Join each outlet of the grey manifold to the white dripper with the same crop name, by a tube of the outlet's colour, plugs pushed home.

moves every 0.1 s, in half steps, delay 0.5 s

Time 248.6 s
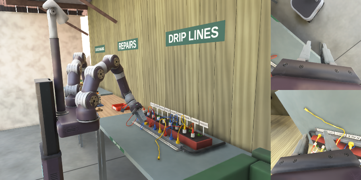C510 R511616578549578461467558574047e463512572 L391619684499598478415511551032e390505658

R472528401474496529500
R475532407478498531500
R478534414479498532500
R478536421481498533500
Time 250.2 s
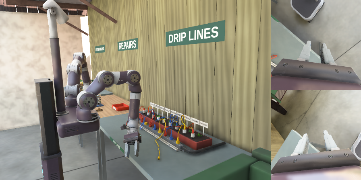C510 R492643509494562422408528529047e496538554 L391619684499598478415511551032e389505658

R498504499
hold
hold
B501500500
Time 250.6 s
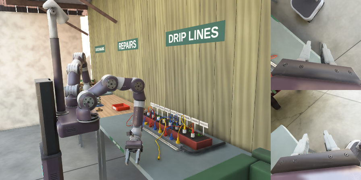C510 R492651505486558420402504520047e501549552 L391619684499598478415511551032e389505658

B508501500
B520504500
B533507500
B544509500
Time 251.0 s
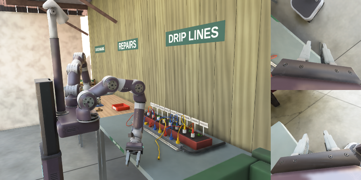C510 R492653505485557419402500518047e502551552 L391619684499598478415511551032e389505658

B552510500
B556510500
B556510500
B552510500
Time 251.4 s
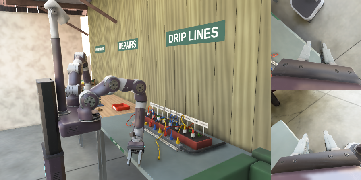C510 R496653508486558420402500518047e505551555 L395619687500598479415511552032e393505660

B544509500
B534506500
B521504500
Re510500503 Le503502499
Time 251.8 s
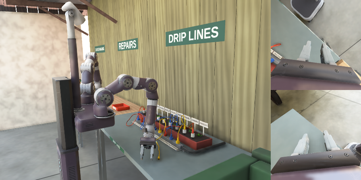C510 R515653524486557419402500518047e522551569 L414619703499598478415511551032e410505674

hold
hold
hold
hold
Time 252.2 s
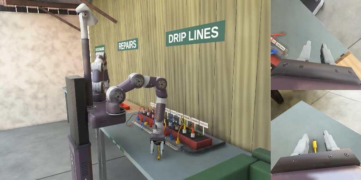C510 R530653536485557419402500518047e538551581 L429619715499597478415511551032e426505687

hold
hold
hold
R498502499500500500478
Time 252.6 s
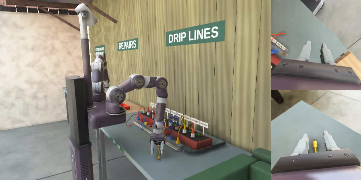C510 R529653535486558420402500518047e540551583 L428619714500598478415511551032e427505688

R507516504
R513530510500498500500
R509530508
R502524501
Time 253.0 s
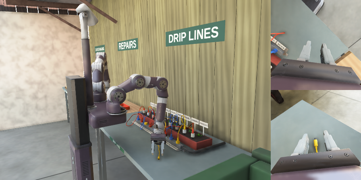C510 R530653536485557419402500518047e541551583 L429619715499598478415511552032e427505688

R498514499
hold
R499504497502500501475
hold
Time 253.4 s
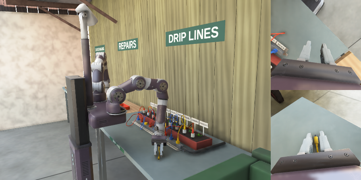C510 R532658538486557419401500517025e541555584 L429619715499598478415511551032e427505688

hold
R495504497
hold
L499498497
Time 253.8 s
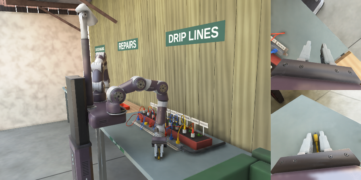C510 R532660538486557419401500517025e541558585 L429619715499598478415511551032e427505688

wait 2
R496472500509502496500
R495440504517504494500
R496416516521506491500
R496406528524506491500
R494404543526508492500
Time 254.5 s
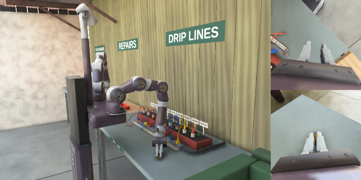C510 R532660538486557419401500517011e541558585 L429619715499598478415511551032e427505688

R496410555526508492500
R496420567527508490500
R496426579527508490500
R499434587528506491500
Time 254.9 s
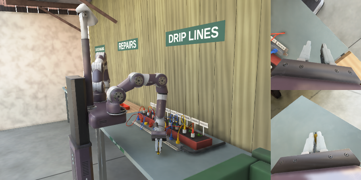C510 R532649540488566426402502519011e538542582 L429619715499598478415511551032e427505688

R499444594527506493500
R499452598526508492500
R501458602526508492500
R505466604527506493500
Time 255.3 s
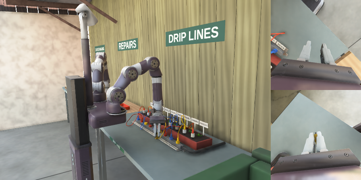C510 R531629552490580441403506524011e525515581 L429619715499598478415511551032e427505688

R507472608528506491500
R508478611527506490500
R510482612526506492500
R512488613526506492500
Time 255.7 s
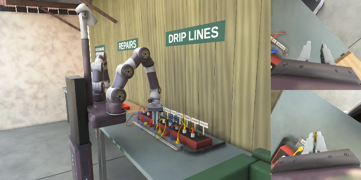C510 R531617573495591458405508530011e510501582 L429619715499598478415511551032e427505688

R513492611527504490500
R514496612527504490500
R516502613527506490500
R515510610527506490500
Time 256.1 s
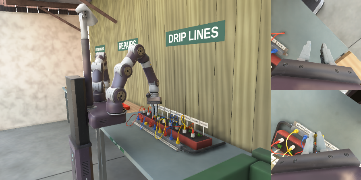C510 R532610597500597476407509536011e503497585 L429619715499598478415511551032e427505688

R518514609529506489500
R521520609529506489500
R520528606530506487500
R522538602533506487500
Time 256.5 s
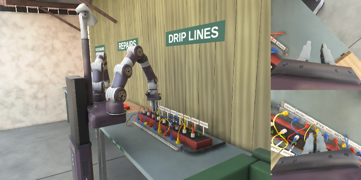C510 R535609622506600493409509541011e501499592 L429619715499598478415511551032e427505688

R521544593533506487500
R517540567528504488500
R511534541521504491500
R509532528518504492500
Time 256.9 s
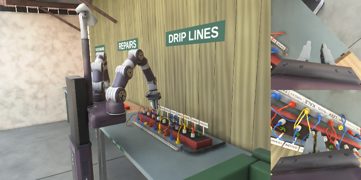C510 R539612646514598511412507547011e503506601 L429619715499598478415511551032e427505688

R510532527518504492500
R508534523517504494500
R506534513516504493500
R504530505514504492500
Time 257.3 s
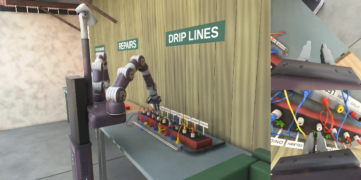C510 R543622666523592531414504552011e505516610 L429619715499598478415511551032e427505688

R500516500508502493500
R499504497e472546461
Re473542459
Re473542459
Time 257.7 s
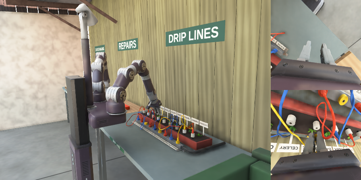C510 R545630673528587542416501554011e507525613 L429619715499598478415511551032e427505688

hold
hold
R497500498503500499500
R492500498
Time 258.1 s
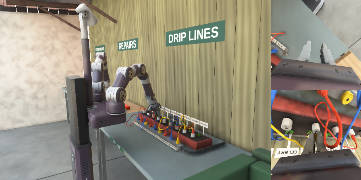C510 R546634674532583547417500556011e506530613 L429619715499598478415511551032e427505688

R495498497
R499498497502500501500
R499502497
R499506497
R499510497
R499514495497500501500
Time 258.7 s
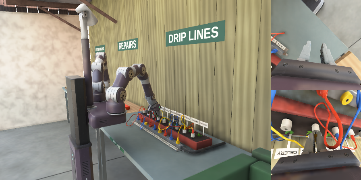C510 R545634674532582547417500556011e506530613 L429619715499598478415511551032e427505688

R499514495
hold
hold
R499518495496500502500
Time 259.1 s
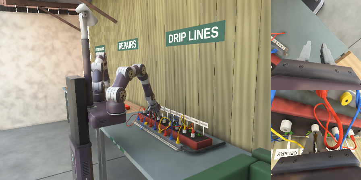C510 R545635674532582548417499556011e506530613 L429619715499598478415511551032e427505688

R497528494495500504500
R497534494
R497532494495500504500
R496530491
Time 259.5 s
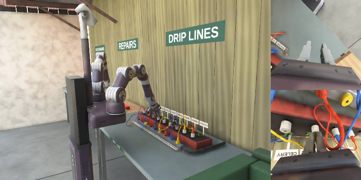C510 R545635674532582548417500556011e506531613 L429619715499598478415511551032e427505688

R496530491493500505500
hold
hold
R499518495495500504500
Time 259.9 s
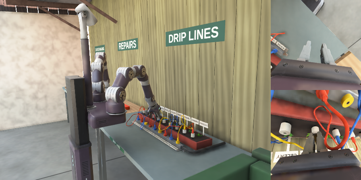C510 R545637674532582548417499556011e507532613 L428619715499598478415511551032e427505688

R499506495498500503500
R499500497499500502500
R499496497500500500500
R499498497
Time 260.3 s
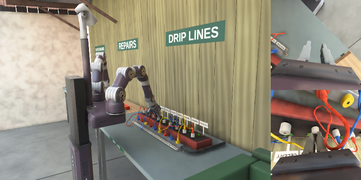C510 R545637674532581548417500556011e507533614 L428619715499598478415511551032e427505688

R499502497500500500521
hold
R499500497
hold
